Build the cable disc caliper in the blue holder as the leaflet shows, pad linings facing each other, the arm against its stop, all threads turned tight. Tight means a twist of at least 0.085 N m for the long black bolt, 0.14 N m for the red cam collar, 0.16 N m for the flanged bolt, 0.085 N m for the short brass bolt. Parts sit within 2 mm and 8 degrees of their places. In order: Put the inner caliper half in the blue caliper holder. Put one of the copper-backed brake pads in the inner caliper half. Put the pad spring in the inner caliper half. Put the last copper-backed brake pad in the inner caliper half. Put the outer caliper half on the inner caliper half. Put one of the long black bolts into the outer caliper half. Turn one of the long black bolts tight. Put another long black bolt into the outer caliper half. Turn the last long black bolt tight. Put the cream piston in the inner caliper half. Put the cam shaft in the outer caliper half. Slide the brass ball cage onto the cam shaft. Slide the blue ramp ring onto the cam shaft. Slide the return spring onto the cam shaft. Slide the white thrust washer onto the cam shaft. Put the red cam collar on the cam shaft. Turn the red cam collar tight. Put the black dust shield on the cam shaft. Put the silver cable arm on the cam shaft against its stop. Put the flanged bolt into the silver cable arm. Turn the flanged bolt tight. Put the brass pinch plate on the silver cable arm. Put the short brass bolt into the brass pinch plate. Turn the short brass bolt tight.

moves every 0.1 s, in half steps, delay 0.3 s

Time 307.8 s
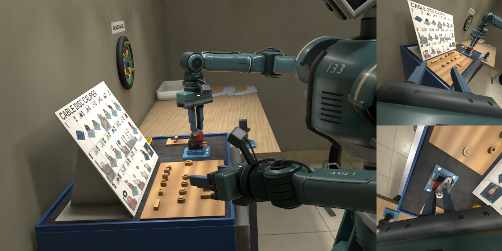C516 R497599589499600499420499440017e565556621 L501586454444521580582500557060e580557355

R500502500500546500500
R498502501500546500500
R498502501500546500500
R500502500500538500500
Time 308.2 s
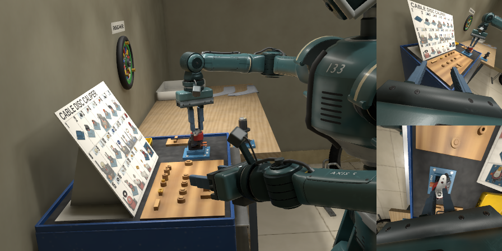C516 R497599589499600500405499470017e565556621 L501586454444521580582500557060e580557355

R500502500500526500500
R500502500500518500500
R500502500500516500500
R500502500500514500500
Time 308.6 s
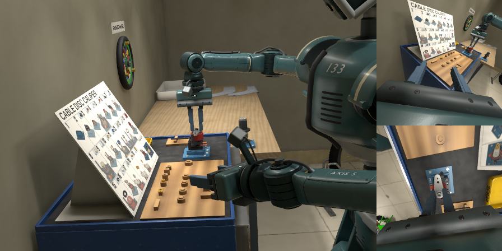C516 R497599589499600499400499502017e565555621 L501586454444521580582500557060e580557355

R500502500500514500500
R500502500500514500500
R500500500500500500500
hold
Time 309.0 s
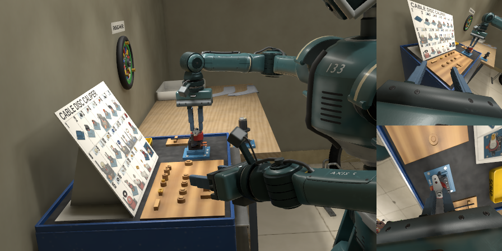C516 R497599588499600499401499514017e565555621 L501586454444521580582500557060e580557355

hold
hold
hold
R498500501500508500500
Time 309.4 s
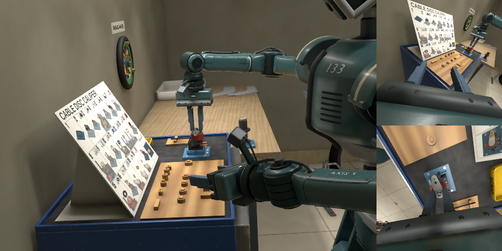C516 R497599588499600500401499517017e565555621 L501586454444521580582500557060e580557355

R498502501499516498500
hold
hold
R498502501502502499500
hold
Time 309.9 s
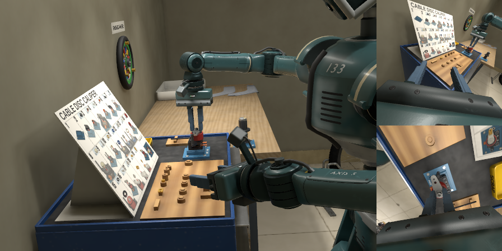C516 R497599589499600499402499522017e565556620 L501586454444521580582500557060e580557355

hold
R498502501500508500500
R498502501500514500500
R498502501500512500500
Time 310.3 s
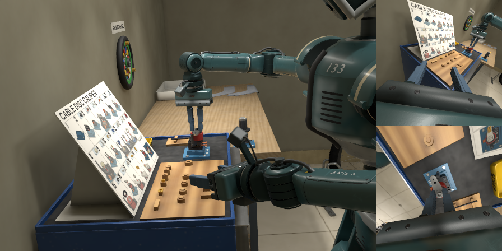C516 R496599589500600500403500524017e565556620 L501586454444521580582500557060e580557355

hold
hold
hold
hold
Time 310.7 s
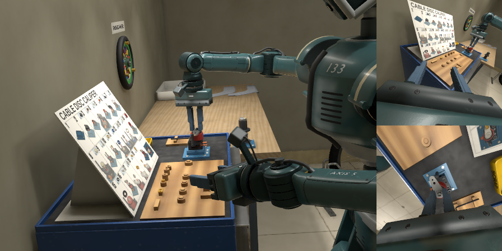C516 R496599588500600499404500530017e565556620 L501586454444521580582500557060e580557355

R498502501500508500500
R498502501500514500500
hold
hold
hold
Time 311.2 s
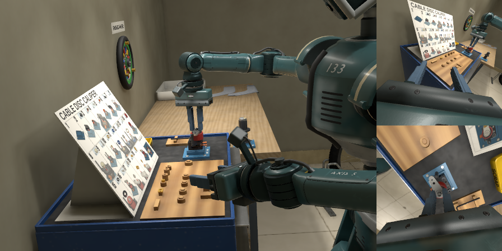C516 R496599589500600499406500533017e565556620 L501586454444521580582500557060e580557355

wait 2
R500502500501488502500
R500502500501476502510
R498502501500482500504
hold
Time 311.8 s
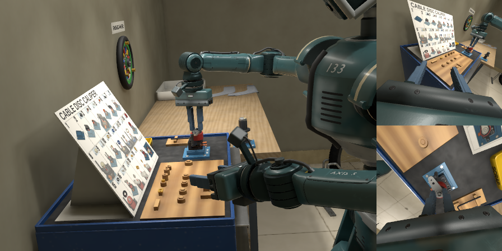C516 R496599589500600499406500535017e565556620 L501586454444521580582500557060e580557355

hold
R500500500500498500500
R500498500500484500500
R502496499500470500500
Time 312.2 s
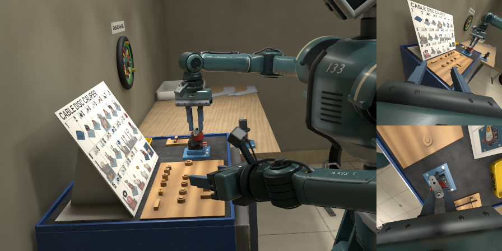C516 R496599589500600500403500524021e565556620 L501586454444521580582500557060e580557355

R502496499500464500500
R500498500500466500500
R500500500500478500500
R500500500
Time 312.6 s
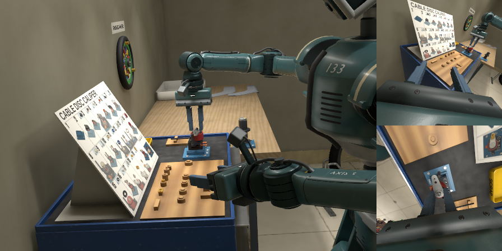C516 R496599589500600500401500510021e565556620 L501586454444521580582500557060e580557355

hold
R500500500500500500479
hold
hold
